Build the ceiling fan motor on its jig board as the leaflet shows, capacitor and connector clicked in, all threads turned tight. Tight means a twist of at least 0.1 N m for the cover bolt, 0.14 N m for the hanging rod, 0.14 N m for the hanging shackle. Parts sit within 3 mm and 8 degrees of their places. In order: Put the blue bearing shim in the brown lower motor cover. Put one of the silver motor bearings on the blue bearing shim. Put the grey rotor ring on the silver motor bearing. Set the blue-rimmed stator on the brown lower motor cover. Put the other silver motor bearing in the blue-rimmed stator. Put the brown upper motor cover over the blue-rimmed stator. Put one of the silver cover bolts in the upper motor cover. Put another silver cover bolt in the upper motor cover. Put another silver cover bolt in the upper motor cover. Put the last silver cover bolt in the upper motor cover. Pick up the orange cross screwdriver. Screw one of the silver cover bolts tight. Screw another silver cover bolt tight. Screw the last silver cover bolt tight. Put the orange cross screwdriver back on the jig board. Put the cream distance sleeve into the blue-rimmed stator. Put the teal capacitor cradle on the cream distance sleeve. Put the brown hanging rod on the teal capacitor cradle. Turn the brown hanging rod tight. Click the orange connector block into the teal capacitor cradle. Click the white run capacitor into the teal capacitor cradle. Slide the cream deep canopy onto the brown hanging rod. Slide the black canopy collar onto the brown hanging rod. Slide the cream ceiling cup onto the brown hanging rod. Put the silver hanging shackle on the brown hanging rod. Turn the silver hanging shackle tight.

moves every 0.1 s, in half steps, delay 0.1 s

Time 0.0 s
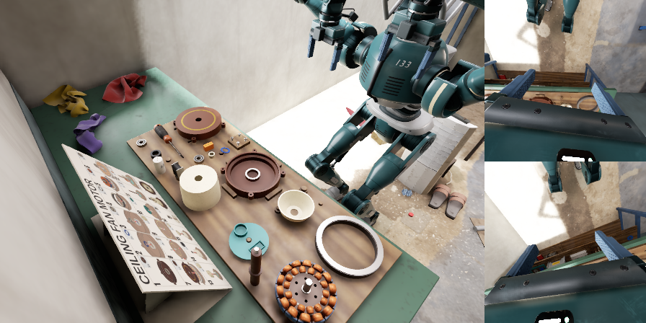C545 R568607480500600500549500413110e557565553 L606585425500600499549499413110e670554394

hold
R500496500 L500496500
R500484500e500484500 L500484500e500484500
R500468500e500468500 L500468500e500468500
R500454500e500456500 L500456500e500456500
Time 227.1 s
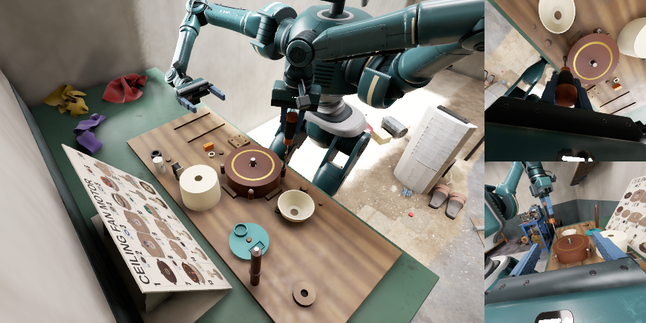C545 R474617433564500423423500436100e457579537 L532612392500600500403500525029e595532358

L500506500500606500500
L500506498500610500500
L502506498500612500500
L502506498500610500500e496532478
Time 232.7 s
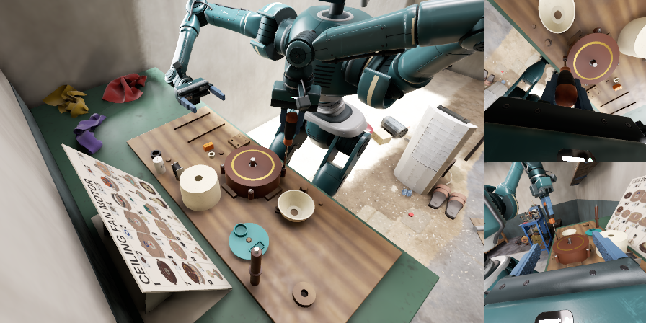C545 R474617433564500423423500436100e457580537 L532612392500600500403500525029e595531359

L500506500498606500500
L500506500500608500500
L502506498500610500500e496536472
L502506498500610500500
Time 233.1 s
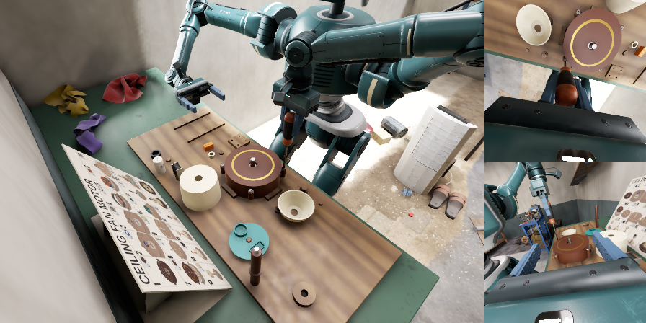C545 R474617433564500423423500436100e457579537 L532612392500600500440500580029e594537354

L502506498498610500500
L502506498498612500500e494530480
L502506498498610500500
L502506498498612500500
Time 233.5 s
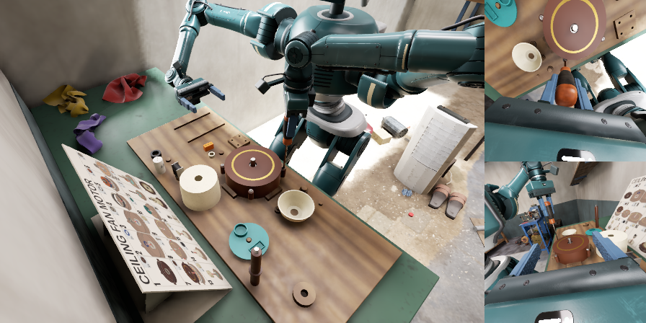C545 R474617433564500423423500436100e457579537 L532612392500600500514500599029e593543349

L500506498498612500500e492528486
L500508498498612500500
L500508498498612500500
L502508498498610500500e492526488
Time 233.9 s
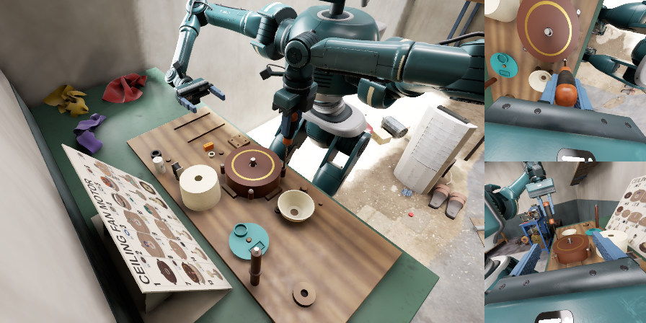C545 R474617433564500423423500436100e457580537 L532612392500600500580500560029e591549346

L502508498498610500500e494522490
L502508498498610500500e496524488
L500508498498612500500e494526488
L500508496498610500500e494526490
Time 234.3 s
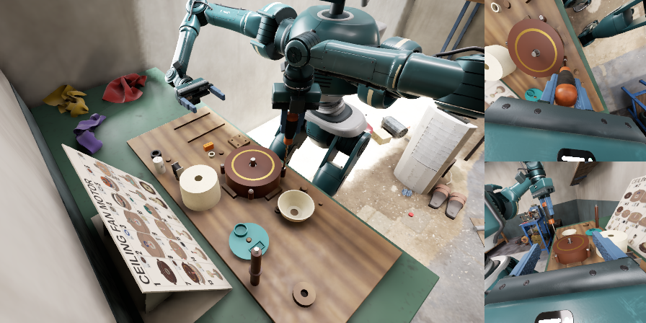C545 R474617433564500423423500436100e457579537 L532612392500600500599500486029e590554344

L500508498498612500500e494526490
L500508498498612500500e494526490
L500508498498610500500e494524492
L500508498498610500500e494524492
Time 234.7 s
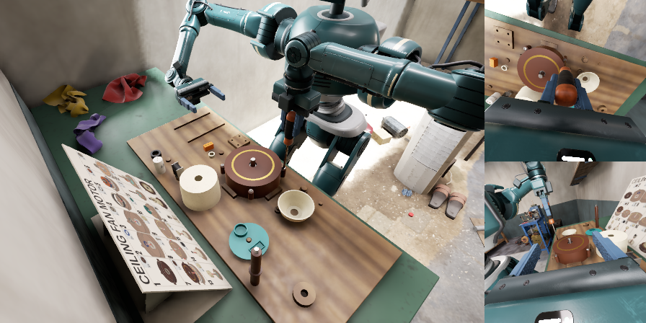C545 R474617433564500423423500436100e457579537 L532612392500600500560500420029e589558342

L500508498498610500500e494526492
L502508498500604500500e496526492
L502508498500566500500e498516496
L502508498500528500500
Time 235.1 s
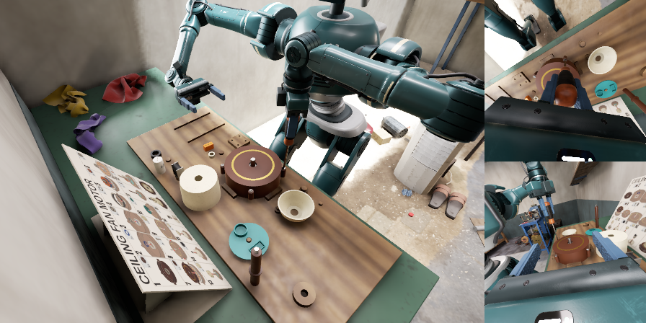C545 R474617433564500423423500436100e457580537 L532612392499600500488500401029e588563341

hold
hold
L500498500500504498500
L500490500500496498500
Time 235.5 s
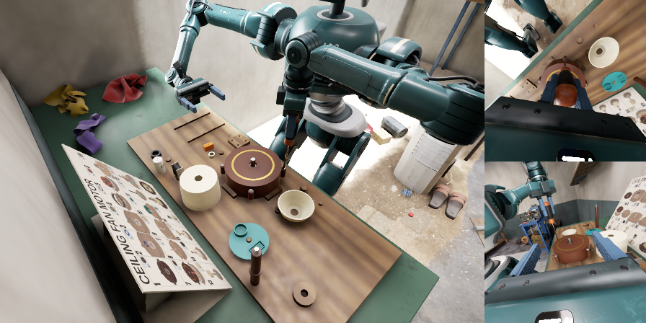C545 R474617433564500423423500436100e457580537 L532612392499600500477500403029e588563341

L502488500500458498500
L500492500500416500500e506478506
L500498500500396500500e508476506
L500500500502392500500
